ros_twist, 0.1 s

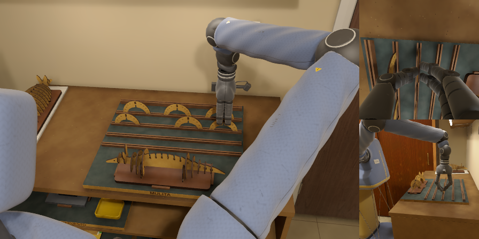R 823 -301 84, -7 -1 -100, -100 1 7, 0, tips 0 -11 176, 15 9 178, -15 9 178. Base. Camera -147 -307 905, 75 14 -65, 14 -99 -4

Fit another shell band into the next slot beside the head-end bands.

twist: {linear: {x: -0.004, y: 0.005, z: 0.011}, angular: {x: 0.00, y: 0.00, z: 0.00}}
gripper: {position: 0.000}
thumb: {thumb_x: 0.000, thumb_y: 0.000, thumb_z: 0.000}
index: {index_x: 0.000, index_y: -0.014, index_z: -0.004}
middle: {middle_x: 0.000, middle_y: -0.014, middle_z: -0.004}
cmd_vel: {linear: {x: 0.000, y: 0.000}, angular: {z: 0.00}}
